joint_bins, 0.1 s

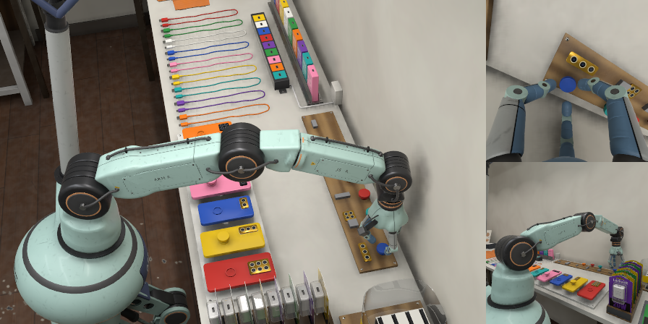R joints 11 60 39 1 71 -102, 658 -134 55, 0 -1 -100, -1 100 -1, 40, tips 0 -28 147, 25 14 146, -25 14 146. Torso joints 243. Base. Camera 205 -1138 1458, 8 69 -72, 98 -17 -6

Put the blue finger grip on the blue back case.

128 130 128 128 126 129 69 128 129 129 127 128 128 129 128 128 128 128 128 128
